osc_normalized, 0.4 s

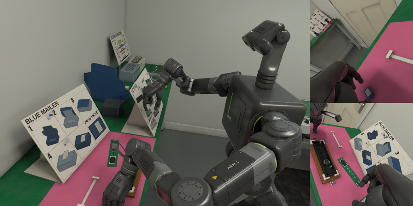R 403 -203 222, 0 0 -100, 90 43 0, 18, tips 15 23 124, 15 71 125, 6 43 74, -10 40 66, -21 39 60. L 509 214 35, 1 0 -100, -55 -83 0, 23, tips 15 -20 124, 15 -73 126, 6 -43 74, -10 -40 66, -22 -39 60. Base. Camera 409 767 726, -2 -90 -44, -100 -2 8

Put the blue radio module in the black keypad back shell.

[0.002, -0.005, 0.000, 0.005, 0.000, -0.005, 0.61, 0.000, 0.000, 0.000, 0.000, 0.000, 0.000, 0.000, 0.000, 0.000, 0.000, 0.000, 0.000, 0.000, 0.000, 0.000, 0.002, -0.006, 0.004, -0.013, -0.002, 0.330, 0.51, 0.000, 0.000, 0.000, 0.000, 0.000, 0.000, 0.000, 0.000, 0.000, 0.000, 0.000, 0.000, 0.000, 0.000, 0.000, 0.000, 0.000, 0.000]
